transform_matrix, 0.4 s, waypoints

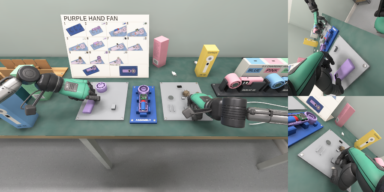R 455 -195 11, 10 1 -99, 99 7 10, 6, tips 18 32 107, 18 62 108, 7 43 74, -10 40 66, -21 39 60. L 511 238 23, 39 -7 -92, 8 100 -4, 28, tips 16 -17 107, 16 -77 107, 6 -44 74, -10 -40 66, -21 -39 59. Base. Head 0 39. Camera 156 0 451, 66 0 -75, 0 -100 0
right matrix: -0.068 0.992 0.103 0.455 0.998 0.067 0.009 -0.195 0.002 0.103 -0.995 0.011; gripper: 0.006; thumb: 0.018 0.032 0.107; index: 0.018 0.062 0.108; middle: 0.007 0.043 0.074; ring: -0.010 0.040 0.066; little: -0.021 0.039 0.060
left matrix: -0.918 0.084 0.388 0.511 0.061 0.996 -0.070 0.238 -0.393 -0.041 -0.919 0.023; gripper: 0.028; thumb: 0.016 -0.017 0.107; index: 0.016 -0.077 0.107; middle: 0.006 -0.044 0.074; ring: -0.010 -0.040 0.066; little: -0.021 -0.039 0.059
base: 0.000 0.000 0.000
head: 0.001 0.680

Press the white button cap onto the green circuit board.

right matrix: -0.068 0.992 0.102 0.455 0.998 0.068 0.008 -0.195 0.001 0.103 -0.995 0.000; gripper: 0.000; thumb: 0.018 0.037 0.107; index: 0.019 0.056 0.108; little: -0.021 0.039 0.059
left matrix: -0.918 0.084 0.388 0.511 0.061 0.996 -0.070 0.238 -0.392 -0.041 -0.919 0.023
